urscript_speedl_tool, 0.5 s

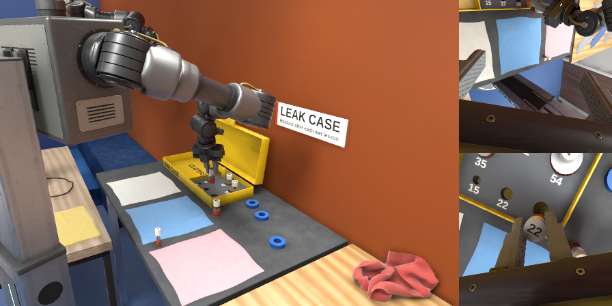R -62 490 1155, 13 94 32, 93 0 -37, 23. L -268 171 1350, 39 76 -52, 20 -62 -76, 110. Base. Camera 1427, 0 34 94, 100 -1 0

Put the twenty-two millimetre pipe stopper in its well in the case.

speedl(in_tool([0.059, -0.087, 0.095, 0.00, -0.01, 0.06]), a=5) # right
rq_move(215) # right
speedl(in_tool([0.000, 0.000, 0.000, 0.00, 0.00, 0.00]), a=5) # left
rq_move(0) # left
set_base([0.000, 0.000, 0.000])
